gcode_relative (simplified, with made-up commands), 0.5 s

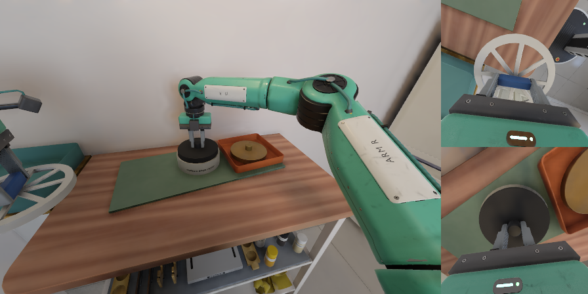R 699 -50 95, 0 0 -100, -22 -98 1, 28. L 455 329 189, 0 -1 -100, -96 -29 0, 66. Base. Camera 143 -18 418, 83 -18 -52, -21 -98 0

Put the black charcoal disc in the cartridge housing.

T1 G91 G1 X-0.1 Y0.3 Z-12.3 A0.0 B0.0 C0.0 S1.5
T2 G91 G1 X0.0 Y0.0 Z0.0 A0.0 B0.0 C0.0 S56.8
